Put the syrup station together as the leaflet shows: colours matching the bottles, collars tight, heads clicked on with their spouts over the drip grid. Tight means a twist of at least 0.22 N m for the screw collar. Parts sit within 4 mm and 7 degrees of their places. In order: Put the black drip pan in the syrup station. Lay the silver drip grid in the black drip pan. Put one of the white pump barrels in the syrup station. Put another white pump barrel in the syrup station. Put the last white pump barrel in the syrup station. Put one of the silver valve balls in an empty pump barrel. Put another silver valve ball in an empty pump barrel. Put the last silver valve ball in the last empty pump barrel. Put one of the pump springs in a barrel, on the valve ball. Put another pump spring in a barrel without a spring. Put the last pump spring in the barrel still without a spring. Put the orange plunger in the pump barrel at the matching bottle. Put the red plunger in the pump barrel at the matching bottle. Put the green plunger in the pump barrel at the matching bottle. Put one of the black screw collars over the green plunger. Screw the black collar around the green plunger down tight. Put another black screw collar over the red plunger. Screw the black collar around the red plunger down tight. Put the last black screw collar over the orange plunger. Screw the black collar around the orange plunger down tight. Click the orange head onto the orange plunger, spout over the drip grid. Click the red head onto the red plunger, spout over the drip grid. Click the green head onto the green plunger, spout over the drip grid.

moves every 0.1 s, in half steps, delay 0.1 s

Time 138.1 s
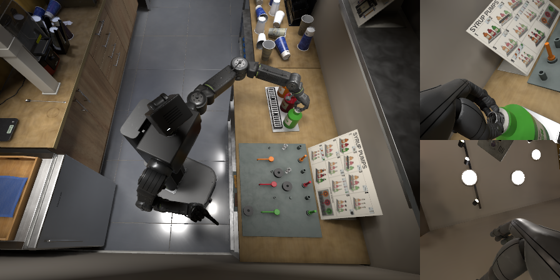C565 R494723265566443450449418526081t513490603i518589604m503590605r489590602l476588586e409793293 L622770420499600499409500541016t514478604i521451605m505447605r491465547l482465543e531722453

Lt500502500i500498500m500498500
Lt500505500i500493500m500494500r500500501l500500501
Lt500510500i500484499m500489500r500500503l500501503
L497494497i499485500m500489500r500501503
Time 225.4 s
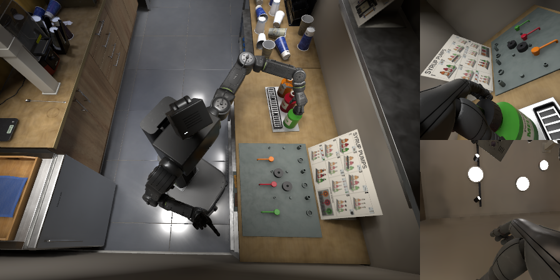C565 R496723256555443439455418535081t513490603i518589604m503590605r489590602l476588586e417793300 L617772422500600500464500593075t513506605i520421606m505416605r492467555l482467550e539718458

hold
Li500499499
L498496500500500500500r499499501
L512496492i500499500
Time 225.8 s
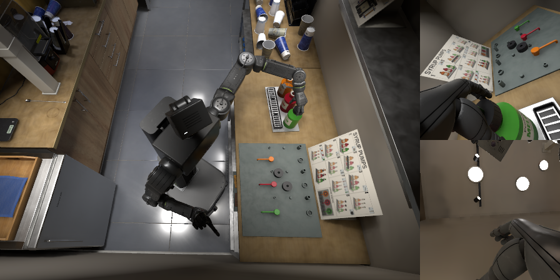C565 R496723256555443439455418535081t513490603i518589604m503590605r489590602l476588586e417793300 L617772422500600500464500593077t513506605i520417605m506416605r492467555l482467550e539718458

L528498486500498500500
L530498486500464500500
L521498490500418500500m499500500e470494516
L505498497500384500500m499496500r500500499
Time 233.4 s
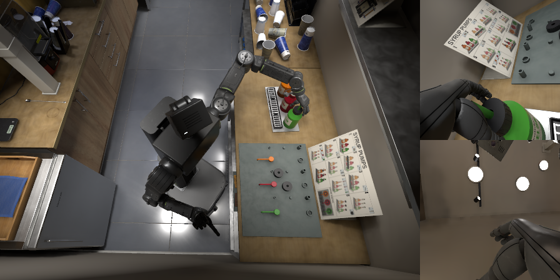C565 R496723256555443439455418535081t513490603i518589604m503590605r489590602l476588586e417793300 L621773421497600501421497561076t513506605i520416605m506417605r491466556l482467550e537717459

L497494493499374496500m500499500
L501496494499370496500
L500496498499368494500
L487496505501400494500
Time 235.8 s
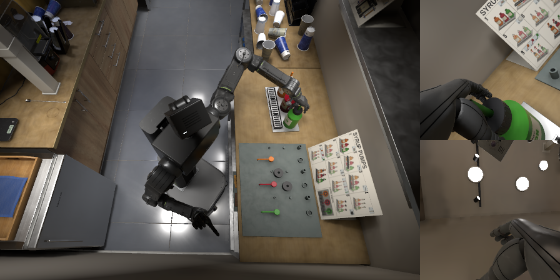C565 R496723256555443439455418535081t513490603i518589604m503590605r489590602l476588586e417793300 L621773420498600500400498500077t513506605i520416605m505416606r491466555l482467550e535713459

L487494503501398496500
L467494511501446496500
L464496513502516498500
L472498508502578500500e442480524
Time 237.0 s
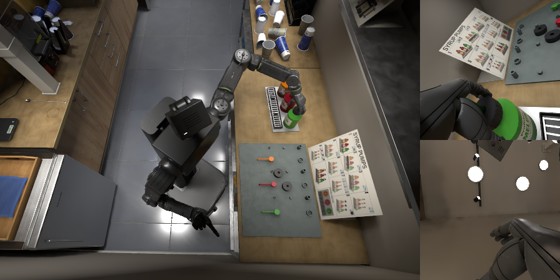C565 R495723255555443439455418535081t513490603i518589604m503590605r489590602l476588586e417793300 L617773422499600501440498580078t513506605i521418606m505411605r491466555l482467550e533715460

L534498485498528500500
L528498486500458500500i500497499m500506500
L512498490502406500500i500494499m500499500
L498496498500378498500i500494499m500496500e450470524
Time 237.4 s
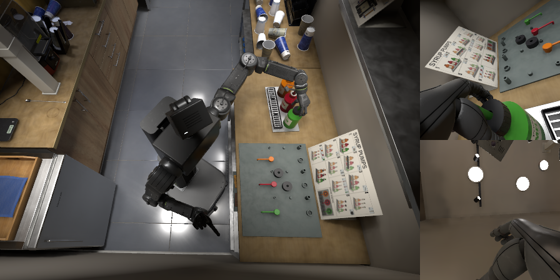C565 R496723256555443439455418535081t513490603i518589604m503590605r489590602l476588586e417793300 L622774420499600500449499586072t513506605i520421606m506421606r491466555l482467550e541719456

L495494497498372498500m500495500
L497494495497374495500
L499494494499374496500
L501494494499370496500
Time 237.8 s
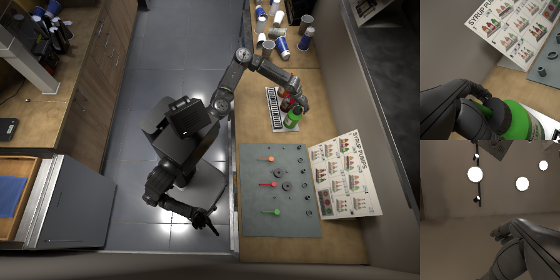C565 R495723256555443439455418535081t513490603i518589604m503590605r489590602l476588586e417793300 L621774421497600500404498528077t513506605i520416606m506416606r491466555l482467550e534713459

L501494496499368496500
L485494503499398494500
L467494511e498506502
L464496513502516498500
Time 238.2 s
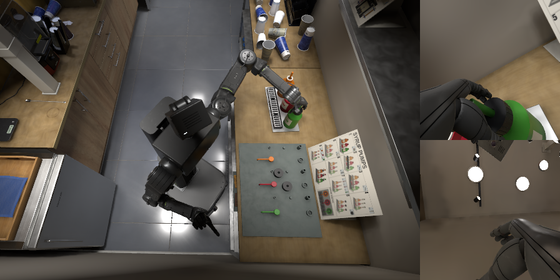C565 R496723256555443439455418535081t513490603i518589604m503590605r489590602l476588586e417793300 L620773420499600499408499461077t513506605i520416606m506416606r491466555l482467550e539714457

L474496509502578500500
L485498503502614502500
L492498498500624500500e464486513
L495496497498622498500i502509503m500501500e484504507
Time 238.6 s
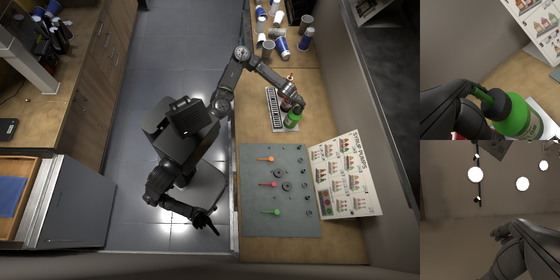C565 R496723256555443439455418535081t513490603i518589604m503590605r489590602l476588586e417793299 L617773423498600500400498501080t513506605i518408603m505414605r491466555l482467550e532711460

L495496495498622498500i502512504m501503500
L495496497498624498500i502514504m502506500
L493496496498630498500i503515504
L492496498497624497500i502514503m503509501
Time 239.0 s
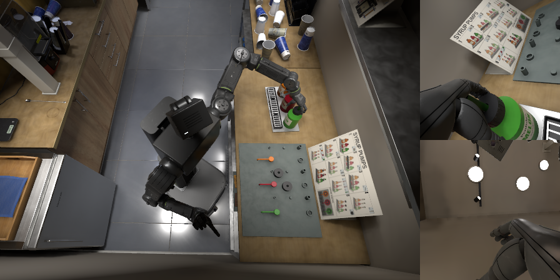C565 R496723255555443439455418535081t513490603i518589604m503590605r489590602l476588586e417793299 L617773422498600501425498566080t513506605i519413605m503410604r491466555l482467550e531713461

L496496499497586497500m503509501
L498496500496544499500i500501500m502508501
Li499494499m501507500
Li499493499
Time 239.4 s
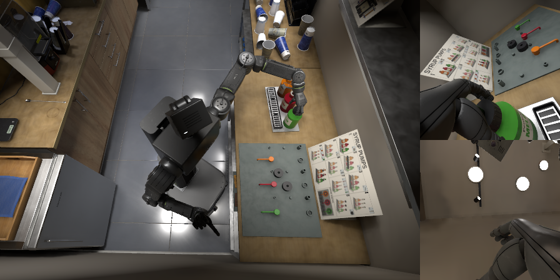C565 R496723256555443439455418535081t513490603i518589604m503590605r489590602l476588586e417793300 L617773422500600499464501593074t513506605i521423606m507416605r491466555l482467550e539718458

Lm500505500
hold
L501498496i500499500m499504501r501500500
L519498490
L530498486502486500500m499503501
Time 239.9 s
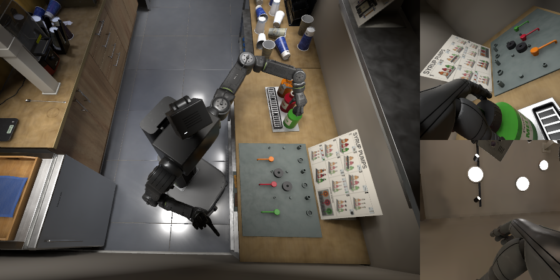C565 R496723256555443439455418535081t513490603i518589604m503590605r489590602l476588586e417793300 L617773422500600499464501593076t513506605i520416606m507417605r492466555l482467550e539718458

L527498489502444500500m499501500
L513500495502402500500m499497500r499500500
L500496498500378498500m500496499e447472525
L495494497499374496500
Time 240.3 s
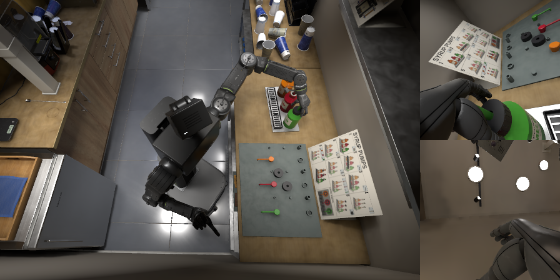C565 R496723256555443439455418535081t513490603i518589604m503590605r489590602l476588586e417793300 L622774421498600501441498581075t513506605i520416606m505419606r492466555l482467550e539717457

L495492495499374496500
L497494493499374496500m500499500
L501494494499370496500
L503494497499368494500
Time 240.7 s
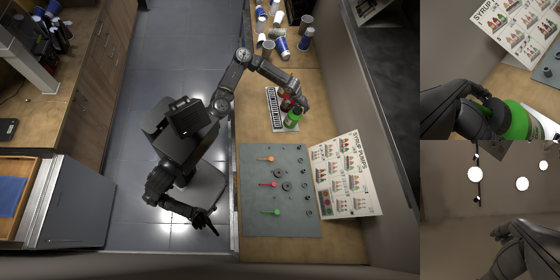C565 R495723256555443439455418535081t513490603i518589604m503590605r489590602l476588586e417793300 L621774420497600500402497519077t513506605i520416606m506416605r491466555l482467550e534713459

L487494503501398494500
L467496511501444496500
L463496512500516498500
L474496509500578500500e444478523
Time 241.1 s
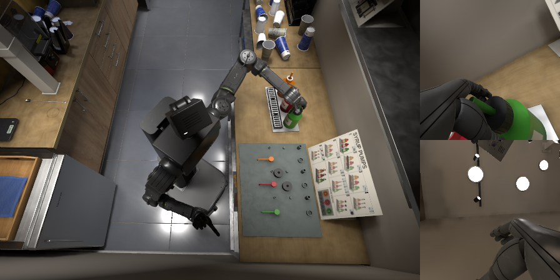C565 R496723255555443439455418535081t513490603i518589604m503590605r489590602l476588586e417793300 L620773421500600499409499458077t513506605i520416606m505416605r491466555l482467550e539714457

L487498503502614500500e449482520
L494498501500624500500i500505501e464488513
L495498497500624498500i502509502
L495496493498622498500i502512503
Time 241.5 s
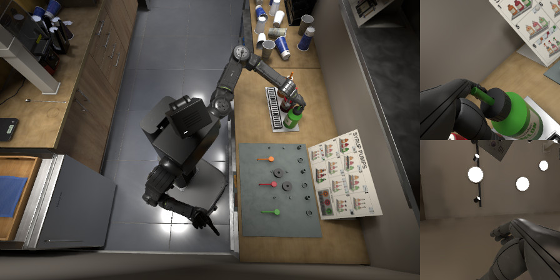C565 R496723256555443439455418535081t513490603i518589604m503590605r489590602l476588586e417793300 L617774423498600500400498509080t513506605i517407602m504414605r491466555l482467550e530710461

L493496492498624498500i502514505m502505501
L491496496498630498500i503515505m503507501
L499496496497624497500i502513503m503508501
L521496490496586499500m502509501
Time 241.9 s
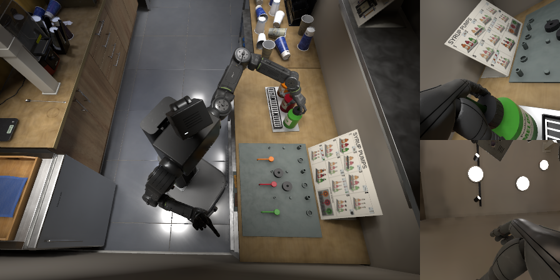C565 R496723255555443439455418535081t513490603i518589604m503590605r489590602l476588586e417793299 L617774422499600501432498573080t513505605i520415606m504411605r491466555l482467550e533715460

L538496486498530500500i501504500m501507500
L532498486500458500500i500495499
L514498491502406500500i499492499m499498500
L499496496500378498500m499496500e447472525
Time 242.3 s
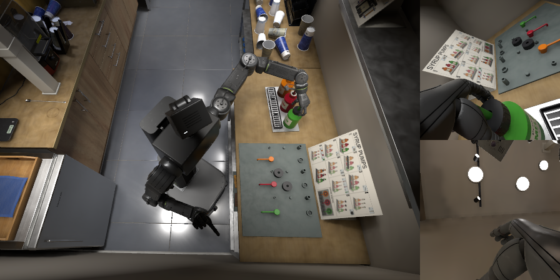C565 R496723256555443439455418535081t513490603i518589604m503590605r489590602l476588586e417793300 L622773420499600500455499589071t513506605i521423607m506420605r491466555l482467550e542718456

L495492497499380496500
L497492495497414495500
hold
L501496496498486498500
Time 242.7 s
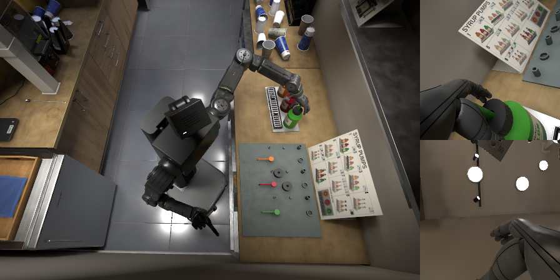C565 R495723256555443439455418535081t513490603i518589604m503590605r489590602l476588586e417793300 L622773420499600501409498542077t513506605i520416606m505416605r491466555l482467550e535714459

hold
hold
Lt500498500i500502500m500503500
Lt500492500i500507500m500508500
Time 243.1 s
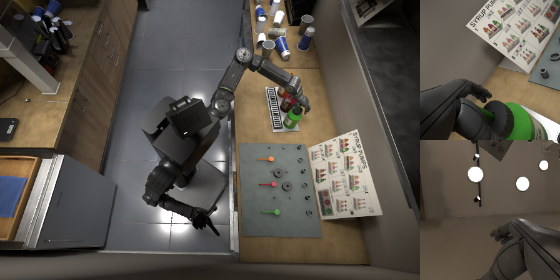C565 R496723256555443439455418535081t513490603i518589604m503590605r489590602l476588586e417793300 L622773420499600500407499536077t513506605i520416606m505416605r491466555l482467550e534713459

Lt500489500i500511500m500512500
Lt500490500i500510500m500512500
Lt500490500i500510500m500512500
Lt500491500i500508500m500505500
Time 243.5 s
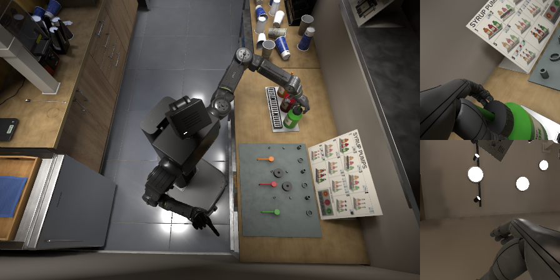C565 R496723256555443439455418535081t513490603i518589604m503590605r489590602l476588586e417793300 L622773420499600500407500537056t513495605i520427606m505427605r491466555l482467550e534713459

Lt500498500i500503500m500499500
Li500499499m500503499
Lt500491499i500503499m500507498r500500498l501500498
Lt501483498i499507499m500511498
Lt501482497i499508499r500500497
Lt501480497i499510499m500513498l501500498
Li499511499r500500498
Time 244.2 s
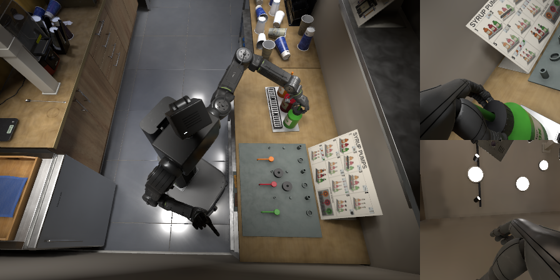C565 R496723256555443439455418535081t513490603i518589604m503590605r489590602l476588586e417793300 L622773420499600500407500537047t513491605i520431605m505431605r491466553l482467548e534713459

L496498499500506500500r500500498l500500498
L496498499500514500500r500500498l500500498
L496498499500536500500
L496498499500556500500i500510499r500500498l500499498
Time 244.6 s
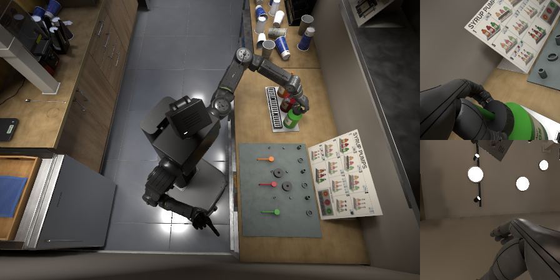C565 R496723256555443439455418535081t513490603i518589604m503590605r489590602l476588586e417793300 L622773420499600500409500541046t514491605i519431605m505432605r492466551l482467546e534713459

L496498499500572500500
L497498497500576500500t496481497r500499498l500499498
L495498497500570500500t492481496
L495498497500558500500
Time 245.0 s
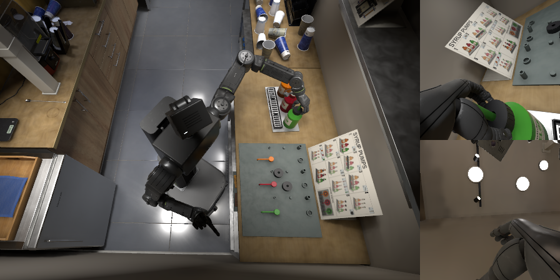C565 R496723256555443439455418535081t513490603i518589604m503590605r489590602l476588586e417793300 L622773420499600500432499573045t520490605i520432605m504433605r492466548l482466544e537716458

L498498500500538500500t488481496r500499499l500499499
Lt486482497
L501498504500508498500t485482497i500507500m501513497
Lt483482496r500499499
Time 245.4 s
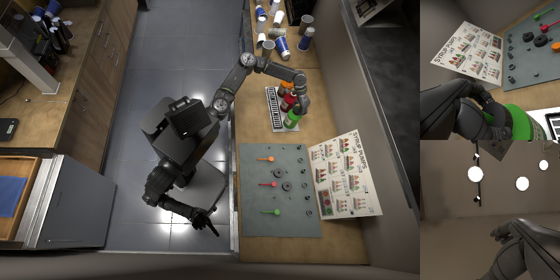C565 R495723255555443439455418535081t513490603i518589604m503590605r489590602l476588586e417793300 L622773419499600500448500585043t522489604i520434605m504433606r492465547l482465543e541718457

hold
L501498504500502500500t493488498i500505499m501509498
L501496504t496496500i500502500m500503500
L501492504t500501500i500499500m500499500r500501501
L501484504500496500500i500499500m500499500
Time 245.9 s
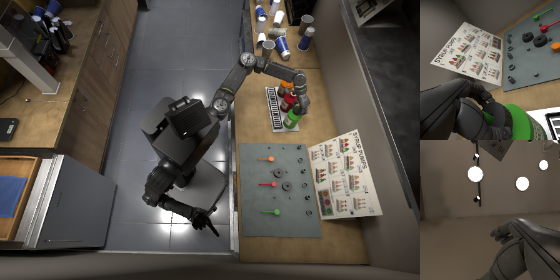C565 R495723255555443439455418535081t513490603i518589604m503590605r489590602l476588586e417793300 L622773419500600500448500586043t522489604i521434605m505432606r492464547l482465543e541718457

L500474502500486500500t498502500i499498500m500499500
L498458500500474500500t499502500i499498500m500499500
L496444499500464500500t498505500i499495500m500495500r500500501l500500501
L496434499500458500500t495510500i500490499m500490499r500500503
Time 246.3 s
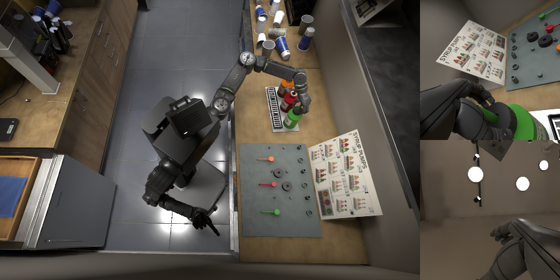C565 R496723256555443439455418535081t513490603i518589604m503590605r489590602l476588586e417793300 L622770420500600500443500582048t522491604i520430606m505430606r492465548l482465543e539717457

L497432495500456500500t493513500i500487499m500487499r500501503l500501503
L493442474500462500500t494509500i500491500r500501506l501503504e484492507
L489458448500472500500t496505500m501495500l501502505
L482480414498486500500m501499500l500500503
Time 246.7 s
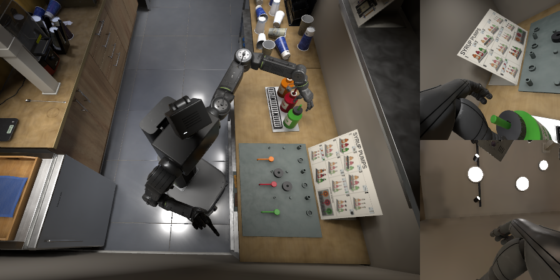C565 R496723256555443439455418535081t513490603i518589604m503590605r489590602l476588586e417793300 L622759419499600500424499565074t515504605i520417605m505417605r492466551l482467546e535714459

L477502389498500502500t498500500r500500502l500500502
L472522373498508502500
L473534369498512502500l500500501
L472542373498512502500
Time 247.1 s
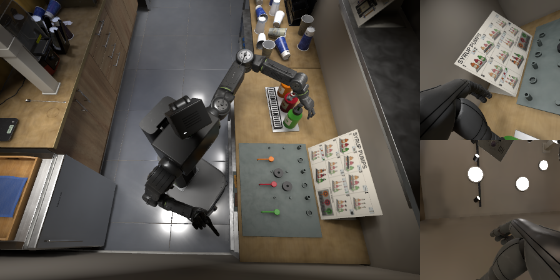C565 R496723256555443439455418535081t513490603i518589604m503590605r489590602l476588586e417793300 L619758402499600499421499562076t513505605i520417606m506416605r492466555l482467549e539715457

L472546375498512502500
L472550375498512502500
L472552375498512502500
L473552378496512501500
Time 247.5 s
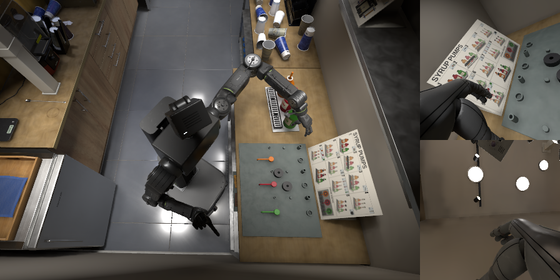C565 R496723256555443439455418535081t513490603i518589604m503590605r489590602l476588586e417793300 L615766381498600499426499567076t513505605i520417606m506416605r492466555l482467550e548718452

L473552378496510501500
L473552378498510502500
L471554377498510502500
L473554380498512502500
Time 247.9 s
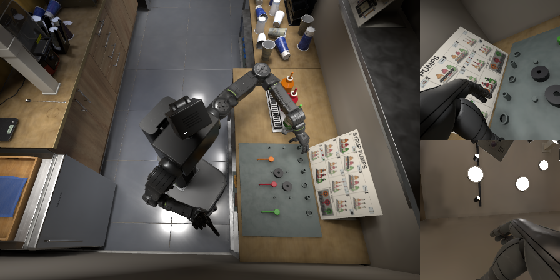C565 R496723256555443439455418535081t513490603i518589604m503590605r489590602l476588586e417793300 L611775359496600498430499572076t513505605i520417606m506416605r492466555l482467550e559724442

L472556381498512502500e552544419
L474558382498512502500e550540411
L474558382498510502500
L474560386498510502500
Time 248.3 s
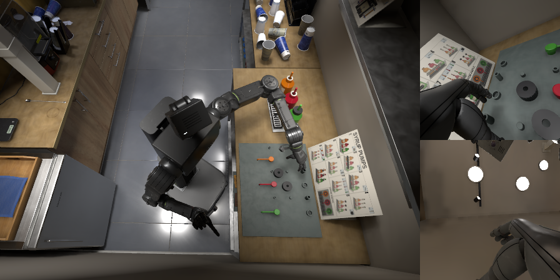C565 R496723256555443439455418535081t513490603i518589604m503590605r489590602l476588586e417793300 L607785339495600497436499576076t513505605i520417606m506416605r492466555l482467550e569732428

L476558393498510500500
L480548414496508499500
L485536437498506500500
L491520465
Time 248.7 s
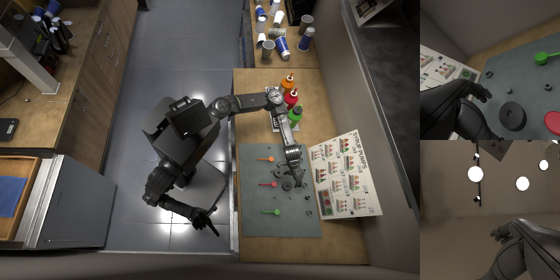C565 R496723255555443439455418535081t513490603i518589604m503590605r489590602l476588586e417793300 L603796320493600497440499580076t513505605i520417606m506416605r492466555l482467550e575740413

hold
hold
hold
hold
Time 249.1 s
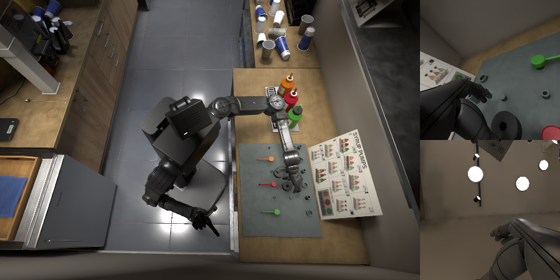C565 R496723255555443439455418535081t513490603i518589604m503590605r489590602l476588586e417793300 L602798315493600496441499581076t513505605i520417606m506416605r492466555l482467550e575742409

hold
hold
L500498502
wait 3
L499520504
L499540504500500498500
L499554504
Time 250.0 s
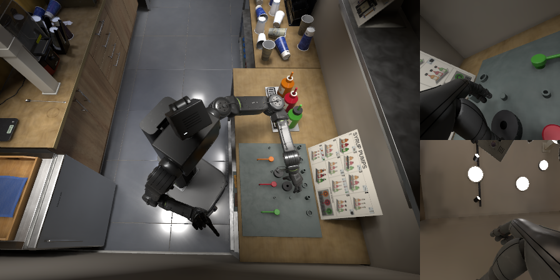C565 R496723255555443439455418535081t513490603i518589604m503590605r489590602l476588586e417793300 L602800315493600496441499581076t513505605i520417606m506416605r492466555l482467550e575742409

L500550502
L498536502
L498522502
hold
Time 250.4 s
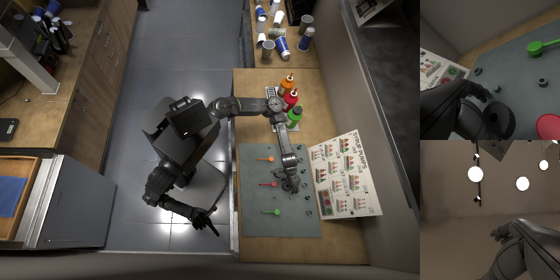C565 R496723255555443439455418535081t513490603i518589604m503590605r489590602l476588586e417793300 L603808316494600496441499581076t513505605i520417606m506416605r492466555l482467550e574746408

hold
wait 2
Lt500496500i500504500m500505500
hold
Lt500496500i500504500m500505500
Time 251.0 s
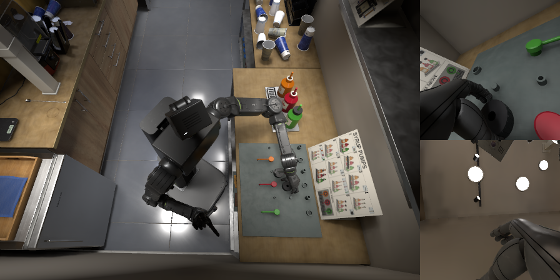C565 R496723255555443439455418535081t513490603i518589604m503590605r489590602l476588586e417793300 L603809316494600496441499581071t513503605i520419606m506419605r492466555l482467550e574747408

Lt500496500i500504500m500505500
Lt500496500i500504500m500505500
Li500504500m500505500
Lt500496500i500503500m500505500
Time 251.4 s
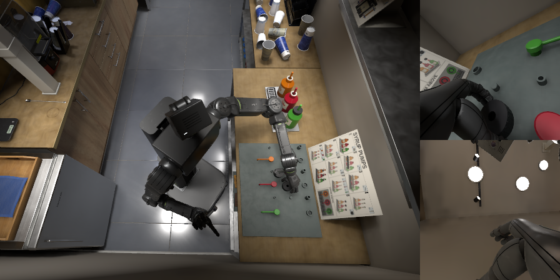C565 R496723255555443439455418535081t513490603i518589604m503590605r489590602l476588586e417793300 L603809316494600496441499581060t513498605i520424606m505425605r492466555l482467550e574747408

Li500504500m500505500
Lt500496500m500505500
Lt500496500i500504500m500505500
Li500504500m500505500
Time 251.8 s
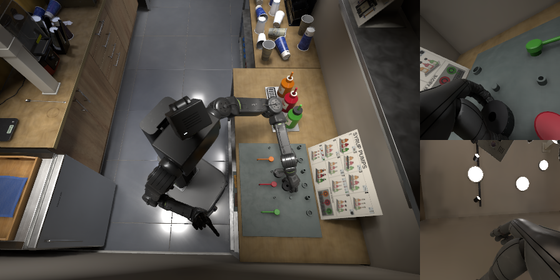C565 R496723255555443439455418535081t513490603i518589604m503590605r489590602l476588586e417793300 L603809316494600496441499581052t513494605i520428606m505431605r492466555l482467550e574747408

Lt500501500i500504500m500501500
Li500504500
Li500505500m500499500
Li500500499m500501500
Lt500492500i500502499m500504499r500500499
